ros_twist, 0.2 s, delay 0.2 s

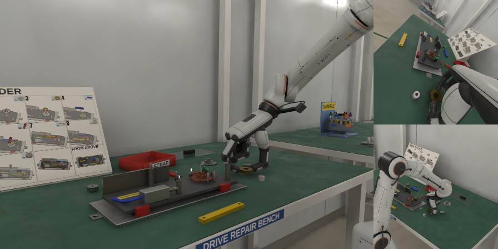R 501 259 8, 0 0 -100, 12 99 0, 21, tips 24 38 154, 24 96 156, 9 64 89, -15 61 80, -31 59 72. Camera -282 726 259, 94 -33 -12, -33 -94 0

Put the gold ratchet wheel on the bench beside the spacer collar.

twist: {linear: {x: 0.000, y: -0.001, z: -0.015}, angular: {x: 0.00, y: 0.00, z: 0.00}}
gripper: {position: 0.006}
thumb: {thumb_x: 0.000, thumb_y: 0.000, thumb_z: 0.000}
index: {index_x: 0.000, index_y: 0.000, index_z: 0.000}
middle: {middle_x: 0.000, middle_y: 0.000, middle_z: 0.000}
ring: {ring_x: 0.000, ring_y: 0.000, ring_z: 0.000}
little: {little_x: 0.000, little_y: 0.000, little_z: 0.000}
